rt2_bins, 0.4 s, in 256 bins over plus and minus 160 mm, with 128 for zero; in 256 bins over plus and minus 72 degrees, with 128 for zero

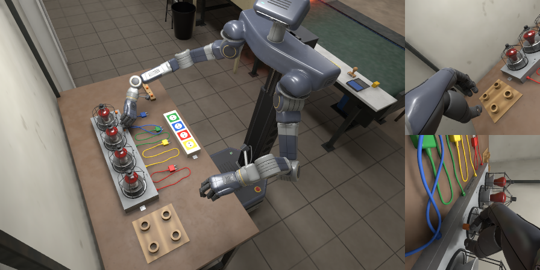R 672 -282 76, 71 1 -71, 0 100 1, 9, tips 14 30 124, 15 65 125, 6 43 73, -10 41 65, -21 39 59. L 516 351 279, 33 -10 -94, -90 27 -34, 25, tips 15 -27 125, 24 -66 125, 6 -67 125, -10 -40 66, -21 -39 59. Base. Camera 778 667 1117, -34 -52 -78, -87 48 6

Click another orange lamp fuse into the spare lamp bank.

0 128 129 116 128 128 128 229 129 127 129 128 128 128 128 128 128 128 127 129 128 128 128 128 128 128 128 128 128 188 128 128 128 128 128 128 128 128 128 128 128 128 128 128 128 128 128 128
